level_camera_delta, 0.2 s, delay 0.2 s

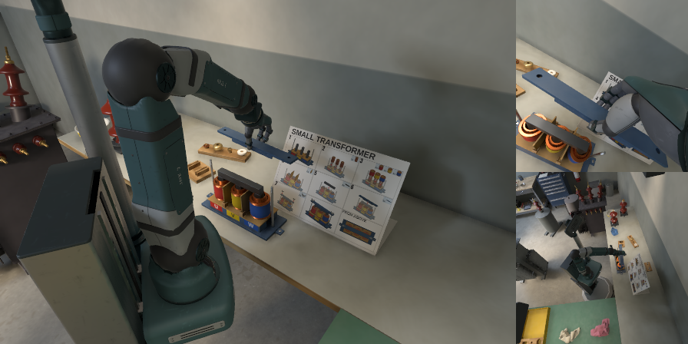R -30 511 898, -19 97 17, 66 0 75, 30, tips 14 24 124, 21 69 125, 4 69 125. Base. Camera 814, -2 57 82, 100 4 0

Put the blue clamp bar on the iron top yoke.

R502497500500500500485t502524493i500485496m500492497 B488500544
